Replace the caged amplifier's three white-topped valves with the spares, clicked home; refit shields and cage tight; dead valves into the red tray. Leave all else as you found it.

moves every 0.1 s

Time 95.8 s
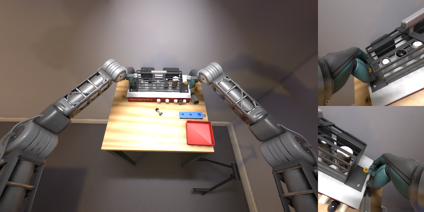C559 R546645371490599499503501600021t514530624i524567626m506565625r490540566e596600268 L463641374510599501498502400025t517470624i524435625m507424628r490460566e406594274 E501559

R484498500i500499499 L484505496t497502500m499511497
R480499499 L483505496m499513497
R476498498i501499499 L481506495m500513496
R474498500 L481506497m500513496
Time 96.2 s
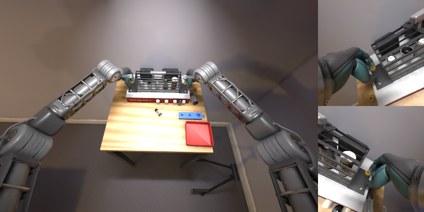C559 R541644372490600499504501600027t515528625i523573626m506566625r490540566e594600269 L458641374511599502497502400025t515472624i526427626m506437625r490460566e402595271 E501559

R480500511i501491499 L489506510i497509499
R491502520i500491499 L503506522i498510499m500498501
R503501518i500498500m500495499 L513499520i499503500m500495502
R510498508i500501500m500499500 L514497509i500499500m500495502
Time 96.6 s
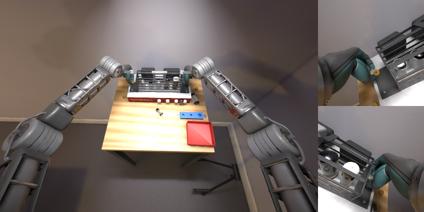C559 R539644378489599499503502600024t517525625i524563625m506565625r490540566e586598273 L459642380510599500498500400022t513474625i523437625m506437625r490460566e409594275 E501559

R512501500 L512499500m500497501
R515502501t497504499 L513500500t503497500i501498500
R515501505 L513498504
R512501503t498507498 L509498503t503494499
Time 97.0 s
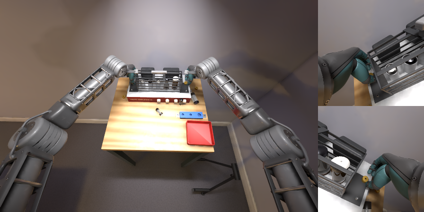C559 R544645378490599499503502600023t514527625i524565625m506565625r490540566e588598272 L464642381510599500498500400025t516475625i524435625m506435625r490460566e413593276 E501559

R508501487e518502492 L502499489t501493499
R505502472t500501500e529505485 L497500474t500495499
R499502476t501498500 L492502476t499499500
R490500491t501498501 L489503489t499501500
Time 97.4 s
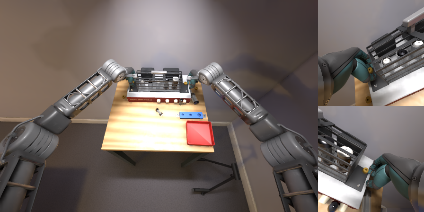C559 R546645371490599499503501600022t515529624i523566625m506565625r490540566e597600268 L463642374510599501498502400025t516470624i524434625m507425627r490460566e406595273 E501559

R484498500 L486504496t499502500m500511497
R480499499 L484505496m500512497
R478500497i501495499 L483506495i499504499m500512496
R481501498i501490499 L484506496i498508499
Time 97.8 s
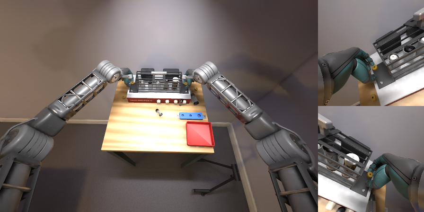C559 R541644371490600500504501600027t515528625i525572626m506568626r490540566e594600269 L458642374511599502498502400025t515471624i526426627m507437625r490460566e402595271 E501559

R488501510i499490499 L494506509i497512498m499500500e509495507
R496502521i499494499m500492498 L506502524i498511498m500496501
R505500519i499500500m500493498 L513497522i499503499m500496502
R510499508i500502500m500498500 L514497508i501498500
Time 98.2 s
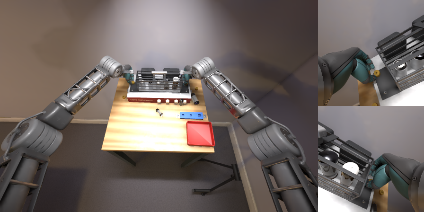C559 R539644378489599499503502600022t516526625i523562625m506565625r490540566e587598273 L459642380510599500498500400020t514472624i523438624m506436625r490460566e409593275 E501559

R512502499i500503500m500501500 L512500498i501496501
R514502500t497504499 L513500500
R511499504t497505498 L510498504t503497500
Rt497507498 Lt504494500
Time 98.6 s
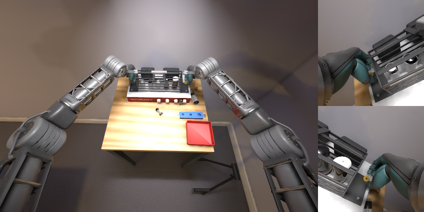C559 R543645378490599499503502600023t514527624i523565625m506566625r490540566e589598273 L464642380510599500498500400025t516475625i524435625m506435625r490460566e412593276 E501559

Lt502493499
Lt500494499
Rt502503500 Lt498495499
Rt503503500 Lt497495499
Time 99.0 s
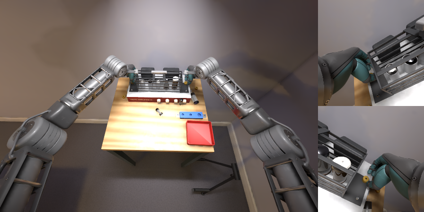C559 R543645378490599499503502600022t512529624i523565625m506566625r490540566e589598273 L464642380510599500498500400022t518472625i524435625m506435625r490460566e412593277 E501559

hold
Rt504502500 Lt496496499
R500500501 L498499501t495496499
R503501503t505502500 L501499503
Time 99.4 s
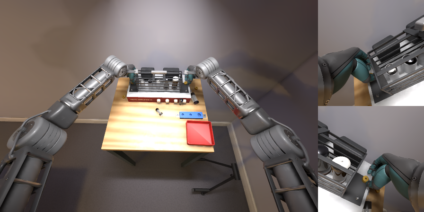C559 R544645378490599499503502600022t513529624i523565625m506566625r490540566e589598273 L464642380510599500498500400022t517472625i524435625m506435625r490460566e412593277 E501559

R506501499 L502499499t494496499
R507500484t504502500 L500499485
R505501472 L496500474t496497499
R497502479t499499500 L491502479t499500499
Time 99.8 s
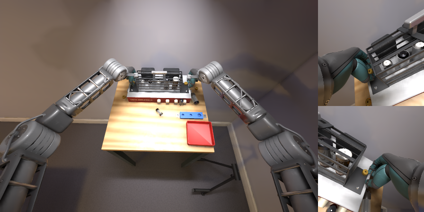C559 R546645371490599499503501600020t518531624i523566625m506566625r490540566e595600269 L464641374510599501498501400022t512468624i524435625m507427627r490460566e408594274 E501559

R489500493t498498500 L488503491t502503500
R483499500e493496505 L484505496t503504501m499511497
R479499499t498499500i501499500 L481505496m499513496
R475498499 L479506495m498515496
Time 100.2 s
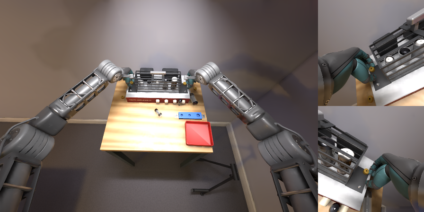C559 R544645371492600499505502600022t515529624i521565625m506566625r490540566e594600269 L460641374511599502497502400026t515472624i525431626m507429627r490460566e402595272 E501559

R473498502i503500500 L481506499i498503499m499515495
R475498515 L489508513i498504499m499511496
R477498523i505502501 L496508525i497506499m500499500
R481497518i506507503 L500506518m501494502
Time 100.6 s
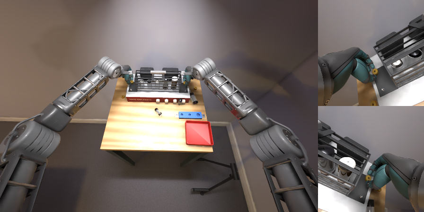C559 R541645376490600499504502600021t515528624i523562624m506566625r490540566e588598273 L458642379511599501497501400017t515472625i523438624m505441622r490460566e407594274 E501559

R497500506i503504501 L507500506i500498501e512496506
R515501500t502504499i499501500 L515499499i501498501m501496502e507496504
R517501502t500504499 L516500501e508497504
R514500505 L513498504
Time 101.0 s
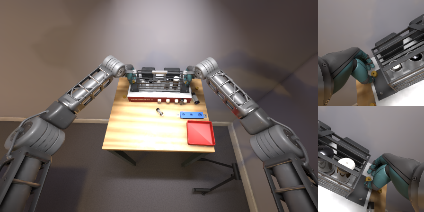C559 R542645378489599499503502600028t518522625i524566626m506566625r490540566e589598273 L462642380510600500498500400025t508475624i524435626m507434626r490460566e412593276 E501559

R513500501t496508499i499499500 L512498500t508497500
R513500485t497510499 L510499485t511494500
R507501474 L506499475t514492500
R498501480t500499500 L492502481t505496500
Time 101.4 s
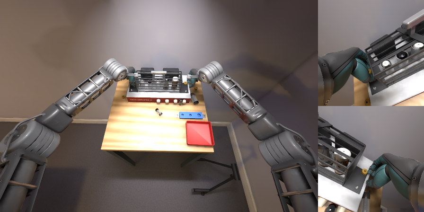C559 R546645372490599499503501600019t514531624i523565626m506566625r490540566e595600269 L464642375510599501498501400023t517471625i524435626m507431626r490460566e407594274 E501559

R488500494 L488502495t499500500m499504499
R485498501t501497500 L490503508t497501500m498510497
R483499502 L494502511t497501500m498512497
R485500508 Lt498501500m499509497
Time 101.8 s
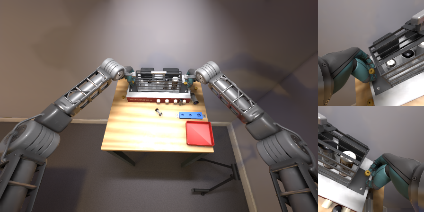C559 R542644372490599499504501600026t515529624i523573627m506566625r490540566e594600269 L462642377510599500498501400020t516471625i524435626m506436625r490460566e407594274 E501559

R491501511i501491498 L498500500m500502500
Ri501493498 Lm501498501
R501500501i500498499
Ri500501500
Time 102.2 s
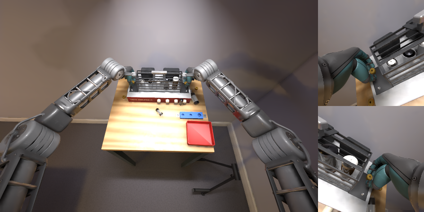C559 R541645374490599499503501600021t515529624i524564625m506566625r490540566e591599271 L461642377510599500498501400021t515472625i524435626m507436626r490460566e407594274 E501559

R500500499 Lm500499500
hold
hold
hold
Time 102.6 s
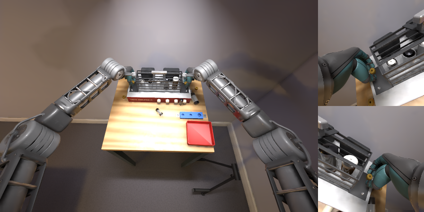C559 R541645374490599499503501600022t515529624i524565625m506566625r490540566e591599271 L461642377510599500498501400022t515472625i524435626m506435625r490460566e408594274 E501559

hold
R500501501t500504500i500496500m500495500 L500500501t500494500i500506500m500505500
R500501502500501500500 L501501501500501499500
R499501502m500495500 Lm500505500
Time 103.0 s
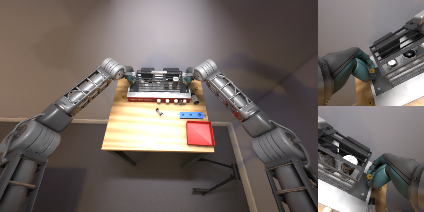C559 R541645375490599499504501600016t515531624i524562625m506562625r490540566e591599271 L462643377511599500497501400014t515468625i524439626m506438626r490460566e408594274 E501559

Rt500503500i500502500m500497500 L500501500t501493497i499504498m500503498r500500499
R500500500t501511497i499496499m500495498r500500499 Lt501486495i498506497m499505497r500500497
Rt502521493i498490497m500491496r500500497 Lt501487495
R500499500t502517494i498491497m500492496 L500499500t502484494i498508497m500507497r500500497
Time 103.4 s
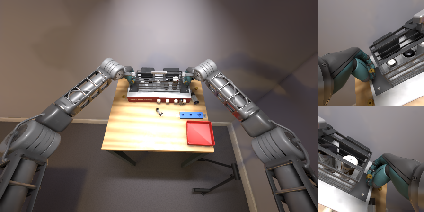C559 R541645375490599499504502600011t515535624i524561625m507560625r490540564e590599271 L462643377511599500497501400011t515465624i523439625m506439625r490460563e408594274 E501559

R500498500t502518493i498490497m499491496r500500497 L500497500t504475489i498513495m500512494r500500497
R500496501t502520492m499490495r500500497 L500495501t503476490
R500495501t502521491i498489496 L500494501t503475489i498514495m499513494r500500497
R500493501t502521492i498487496m500488495r500500497 L500491501t504473487i497515494m499515492r500499497
